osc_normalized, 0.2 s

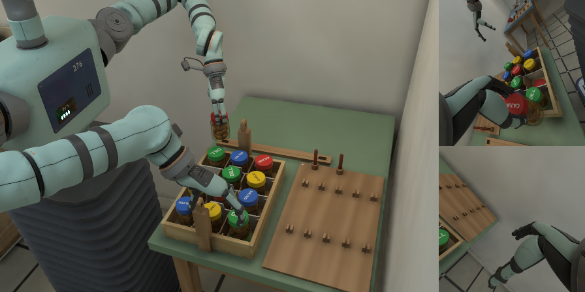R 508 -169 1069, -1 0 -100, 100 0 -1, 81, tips 13 -10 103, 18 89 104, 3 90 105. L 349 228 994, 0 1 -100, -54 84 0, 41, tips 13 -12 105, 18 -65 105, 3 -66 105. Base. Camera 746 -618 1624, -34 71 -62, 93 36 -9

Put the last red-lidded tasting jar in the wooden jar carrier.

[0.002, -0.002, -0.001, 0.000, 0.000, 0.000, -1.00, 0.000, 0.000, 0.000, 0.000, 0.000, 0.000, 0.000, 0.000, 0.000, 0.012, -0.196, 0.007, 0.003, 0.002, -0.225, 0.34, 0.000, 0.000, 0.000, 0.000, 0.000, 0.000, 0.000, 0.000, 0.000, 0.000, 0.000, 0.000]
